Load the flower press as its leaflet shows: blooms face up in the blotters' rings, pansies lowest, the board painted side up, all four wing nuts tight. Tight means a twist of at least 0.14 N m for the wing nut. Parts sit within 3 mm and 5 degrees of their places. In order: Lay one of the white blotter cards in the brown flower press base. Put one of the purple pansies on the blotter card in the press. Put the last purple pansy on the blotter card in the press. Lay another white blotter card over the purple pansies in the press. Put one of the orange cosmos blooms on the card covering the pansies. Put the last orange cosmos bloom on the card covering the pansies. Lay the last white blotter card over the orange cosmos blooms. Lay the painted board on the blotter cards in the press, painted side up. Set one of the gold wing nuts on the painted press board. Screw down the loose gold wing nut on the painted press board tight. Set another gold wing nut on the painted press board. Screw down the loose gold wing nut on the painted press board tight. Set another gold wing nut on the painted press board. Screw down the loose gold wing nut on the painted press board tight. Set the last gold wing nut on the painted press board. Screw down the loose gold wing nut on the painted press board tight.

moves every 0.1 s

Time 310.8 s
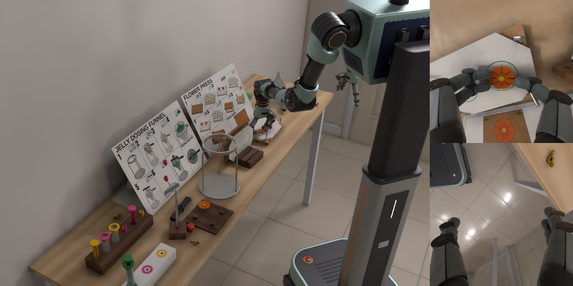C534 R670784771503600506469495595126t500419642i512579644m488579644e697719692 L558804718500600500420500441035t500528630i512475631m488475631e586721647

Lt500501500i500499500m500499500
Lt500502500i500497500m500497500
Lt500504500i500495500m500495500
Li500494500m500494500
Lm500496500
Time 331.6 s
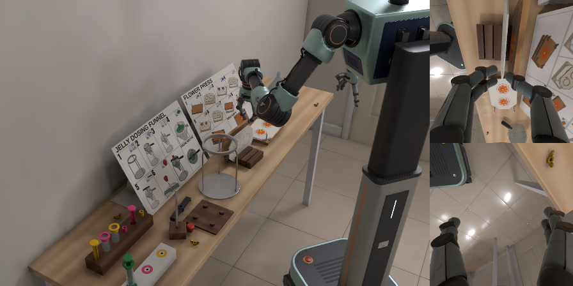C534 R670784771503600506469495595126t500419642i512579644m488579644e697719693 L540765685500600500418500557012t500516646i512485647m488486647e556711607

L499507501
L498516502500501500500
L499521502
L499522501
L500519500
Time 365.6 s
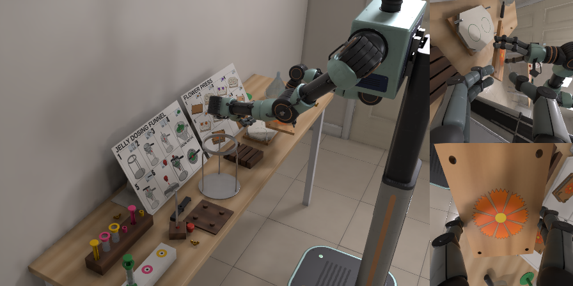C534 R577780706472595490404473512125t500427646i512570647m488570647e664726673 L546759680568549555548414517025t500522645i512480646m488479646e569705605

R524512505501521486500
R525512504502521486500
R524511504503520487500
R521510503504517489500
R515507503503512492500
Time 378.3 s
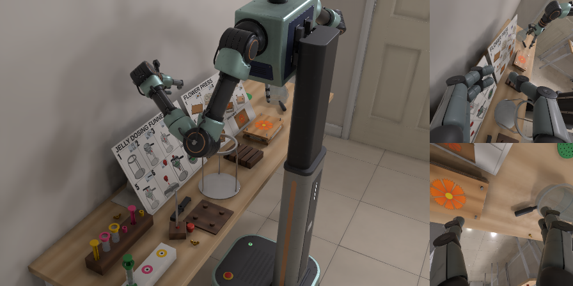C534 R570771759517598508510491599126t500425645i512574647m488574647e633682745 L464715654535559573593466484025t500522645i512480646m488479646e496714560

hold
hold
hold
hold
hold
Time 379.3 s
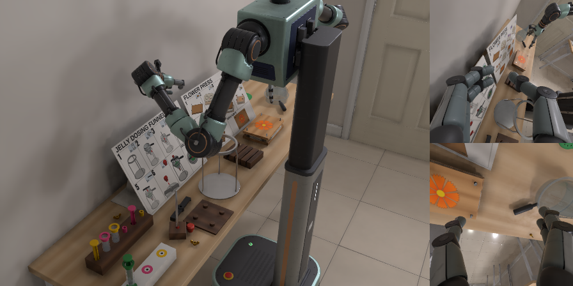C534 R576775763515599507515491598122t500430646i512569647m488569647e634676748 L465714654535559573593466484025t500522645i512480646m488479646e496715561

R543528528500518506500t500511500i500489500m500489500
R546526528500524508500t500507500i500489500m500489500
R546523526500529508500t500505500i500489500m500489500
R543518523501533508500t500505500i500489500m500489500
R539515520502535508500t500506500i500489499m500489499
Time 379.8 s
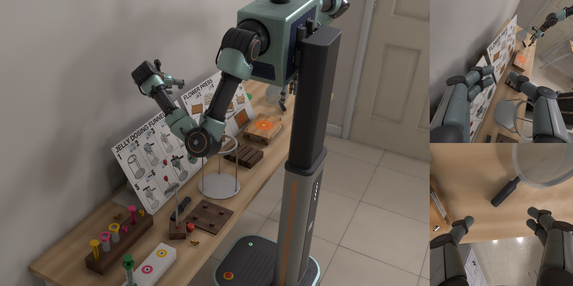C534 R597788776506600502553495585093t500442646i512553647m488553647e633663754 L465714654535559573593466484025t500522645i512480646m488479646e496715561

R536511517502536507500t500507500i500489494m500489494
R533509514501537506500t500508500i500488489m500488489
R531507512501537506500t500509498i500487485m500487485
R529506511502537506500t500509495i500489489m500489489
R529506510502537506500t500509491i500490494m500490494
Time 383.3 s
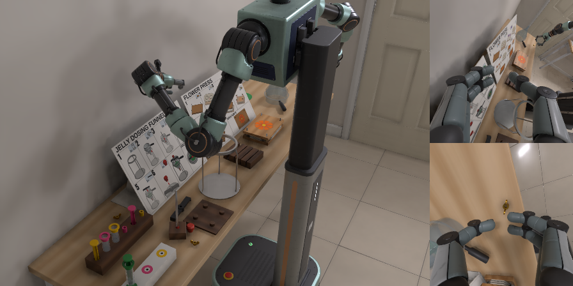C534 R636798792485598516567521429018t500482629i512517631m488517631e642673740 L465714654534559573593466484025t500522645i512480646m488479646e496715561

R501505501500505500500
R502512503501510500500
R503517503501513500500
R503518502500513500500
R502517502500508500500
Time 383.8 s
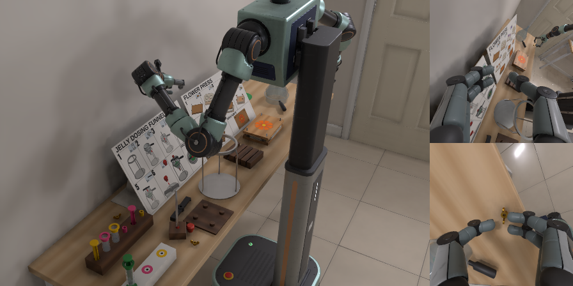C534 R637805794488598518553522418018t500482629i512517631m488517631e640683736 L466714654534559573593466484025t500522645i512480646m488479646e496715561

R501514501
R500511500
R500508499
R500504499
hold
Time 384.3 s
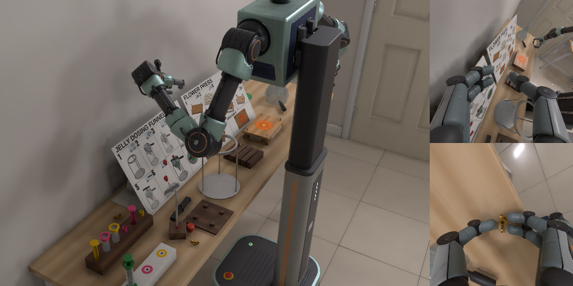C534 R637810794488598518553522418018t500482629i512517631m488517631e635691734 L465714654534559573593466484025t500522645i512480646m488479646e496715561

hold
hold
Rt500505500i500495500m500495500
hold
Rt500505500i500495500m500495500
Rt500504500i500495500m500495500
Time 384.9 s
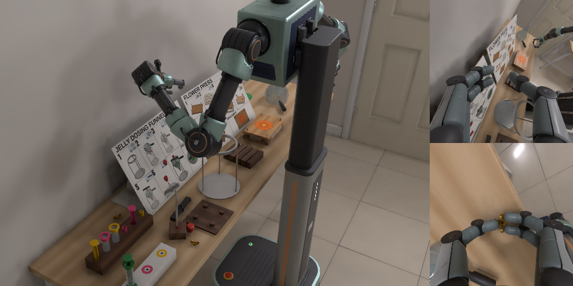C534 R637810794488598519553522418008t500487629i512512631m488512631e635691734 L465714654534559573593466484025t500522645i512480646m488479646e496715561

Ri500495500m500495500
Rt500503500i500495500m500495500
Rt500504500i500495500m500495500
Rt500500499i500500499m500500499
Rt500502498i500498498m500498498
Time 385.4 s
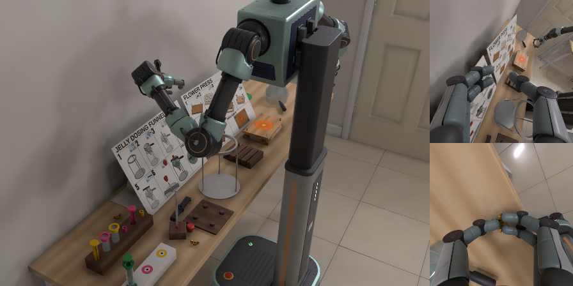C534 R637810794488598519553522418003t500488630i512508631m488508631e635691734 L465714654534559573593466484025t500522645i512480646m488479646e496715561

Rt500503497
Rt500504497i500497498m500497498
Rt500505497
Ri500496498m500496498
hold
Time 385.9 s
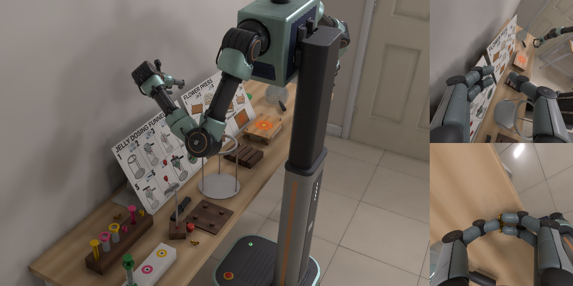C534 R637810794488598519553522418003t500488630i512508630m488508630e635691734 L465714654535559573593466484025t500522645i512480646m488479646e496715561

hold
R501488499
R500479499500498500500
R498479497501489497500
R494485495501478495500
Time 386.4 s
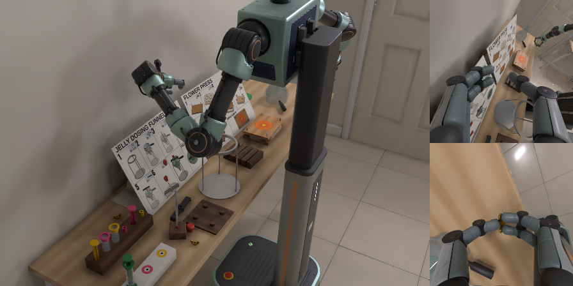C534 R637804793489598518562521424003t500488630i512508630m488508630e640682737 L466714654534559573593466484025t500522645i512480646m488479646e496715561

R492491493501469493500
R491495493502464492500
R490497492502462492500
R490498492502462492500
R490498491501462492500
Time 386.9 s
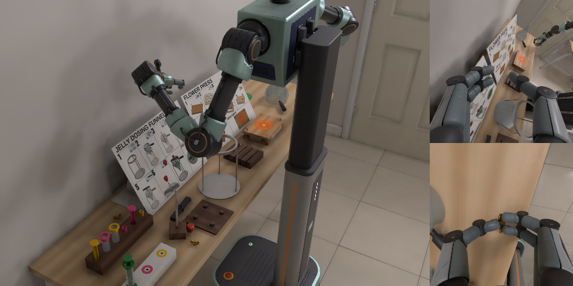C534 R632802790493599515597510479003t500488630i512508630m488508630e641677739 L465714654535559573593466484025t500522645i512480646m488479646e496715561

R489497491501462493500
R488497490501461493500
R489498490501462493500
R489498489500462493500
R488498489500462494500
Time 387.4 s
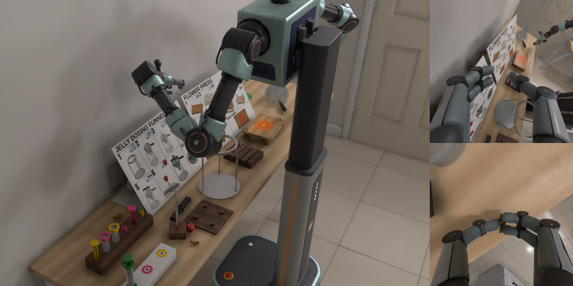C534 R626801785496599512588498547003t500488630i512508630m488508630e642674740 L465714654534559573593466484025t500522645i512480646m488479646e496715561

R488498489500462494500
R488498489500462494500
R488497488500461494500
R488497487500462494500
R488498487500463494500
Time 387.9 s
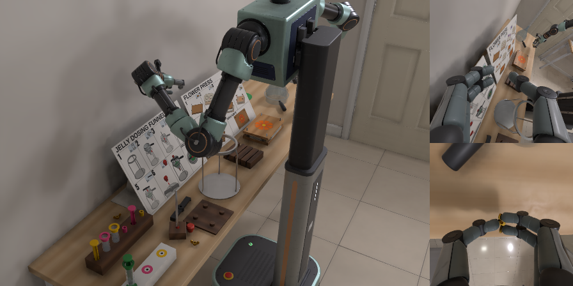C534 R619800779499599511535490593003t500488630i512508630m488508630e642673741 L465714654534559573593466484025t500522645i512480646m488479646e496715561

R487498487499462495500
R487498486499462495500
R487497486499461494500
R487497485500462494500
R486496485500462494500
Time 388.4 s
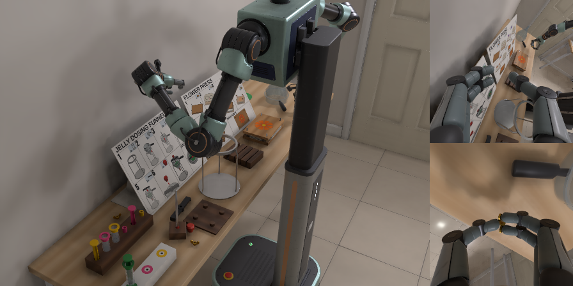C534 R612800772503599510465491593003t500488630i512508630m488508630e642673740 L465714654534559573593466484025t500522645i512480646m488479646e496715561

R486496484499462494500
R485496484499462493500
R484495484499463493500
R483494482499462493500
R483494481499462493500
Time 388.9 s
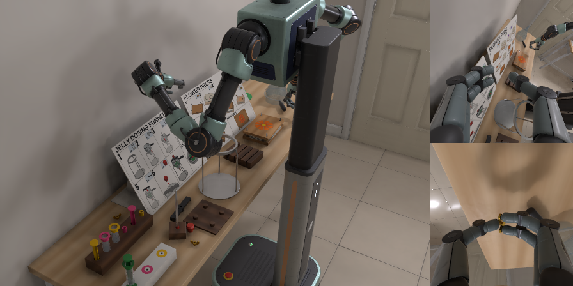C534 R604797764508599512413501549003t500488630i512508630m488508630e643675738 L465714654535559573593466484025t500522645i512480646m488479646e496715561

R483494481499462493500
R483492479498463492500
R481491478498463492500
R479490476498462491500
R479490474497462491500t500506496
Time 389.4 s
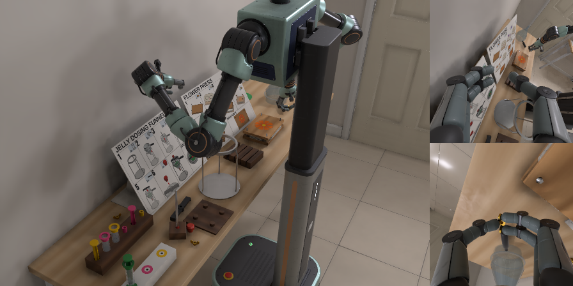C534 R594793753513598516403516482003t500488630i512508630m488508630e645683729 L465714654535559573593466484025t500522645i512480646m488479646e496715561

R478490473497463491500
R476489472496463490500
R477489473496467490500
R480491477497473491500
R488494486499484495500
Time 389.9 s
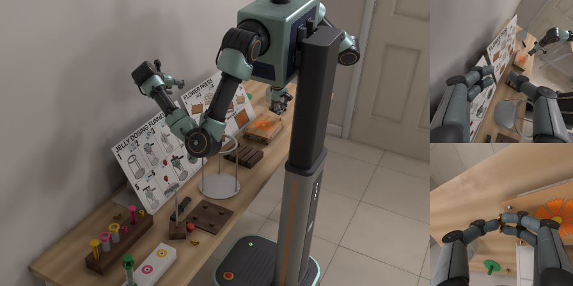C534 R583788741518597519430526434003t500488630i512508630m488508630e642698709 L465714654535559573593466484025t500522645i512480646m488479646e496715561

hold
hold
hold
hold
hold
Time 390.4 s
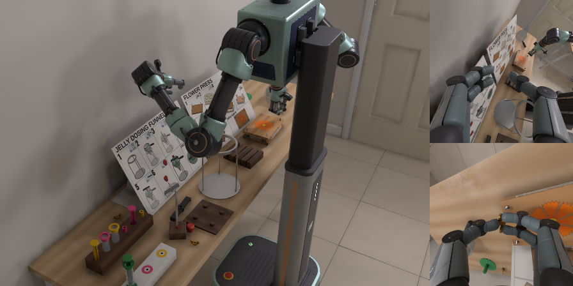C534 R582788739519596520433527430003t500488630i512508630m488508630e641699707 L465714654535559573593466484025t500522645i512480646m488479646e496715561

hold
hold
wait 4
R501500500
R501501500
hold
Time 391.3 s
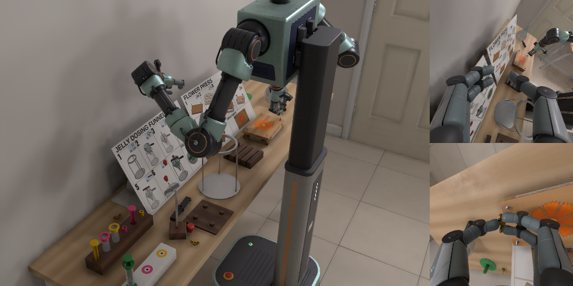C534 R583788739519596520433527430003t500488630i512508630m488508630e641699707 L465714654535559573593466484025t500522645i512480646m488479646e496715561

hold
hold
R502504498
R503508497
R503511497
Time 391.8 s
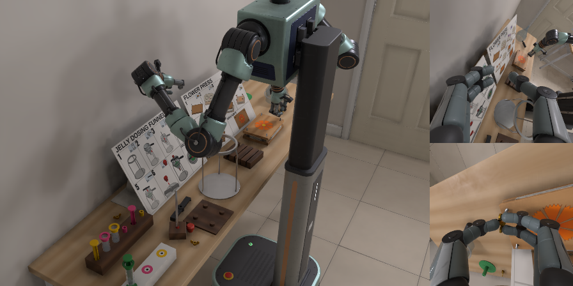C534 R583791739519596520433527430003t500488630i512508630m488508630e641700705 L465714654535559573593466484025t500522645i512480646m488479646e496715561

R503513496
R503511497
R502509498
R501506499
R501505500
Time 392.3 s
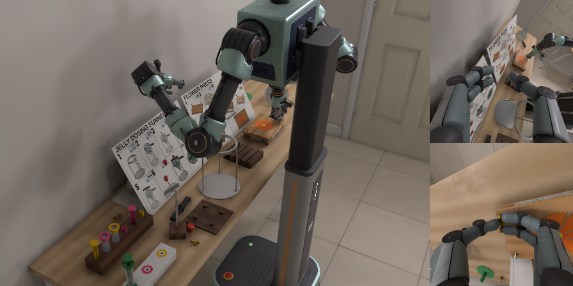C534 R584796738519596519433527430003t500488630i512508630m488508630e639703701 L465714654535559573593466484025t500522645i512480646m488479646e496715561

R501504500
R501504500
hold
R501501499
hold
hold
